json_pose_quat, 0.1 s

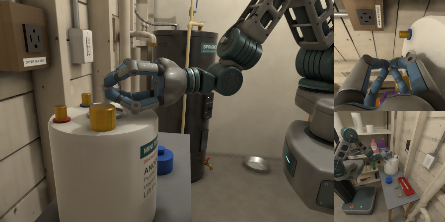R 540 214 312, 77 63 -5, -48 52 -71, 14, tips 0 -14 154, 17 0 155, 0 19 155, -15 0 154. Camera 262 591 399, 36 -89 -29, -92 -38 4
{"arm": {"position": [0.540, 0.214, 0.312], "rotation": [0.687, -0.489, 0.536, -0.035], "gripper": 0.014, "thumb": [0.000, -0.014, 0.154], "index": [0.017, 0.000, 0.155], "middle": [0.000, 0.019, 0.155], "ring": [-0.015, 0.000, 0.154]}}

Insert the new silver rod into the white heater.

{"arm": {"position": [0.540, 0.214, 0.311], "rotation": [0.680, -0.494, 0.541, -0.035], "gripper": 0.000, "thumb": [0.000, 0.019, 0.126], "index": [-0.033, 0.000, 0.103], "middle": [0.000, -0.031, 0.105], "ring": [0.032, 0.000, 0.106]}}
